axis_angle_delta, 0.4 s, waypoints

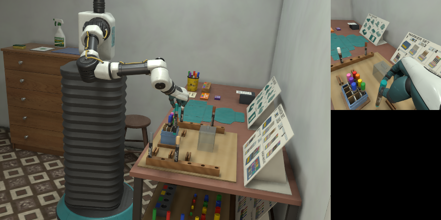R 449 -421 261, -4 47 -88, 92 36 14, 4, tips 15 34 124, 16 60 125, 7 45 63, -10 43 56, -22 42 51. Base. Camera 411 -1879 731, -1 95 -32, 100 3 7

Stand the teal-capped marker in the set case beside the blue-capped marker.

position: -3.3 4.0 0.9; rotation: 0.03 0.04 1.00 16.6; gripper: 0.0; thumb: 0.2 1.7 -0.6; index: 0.3 -1.6 -0.6; middle: 0.0 0.0 0.0; ring: 0.0 -0.1 0.0; little: 0.0 0.0 0.1
base: 0.0 0.0 0.0
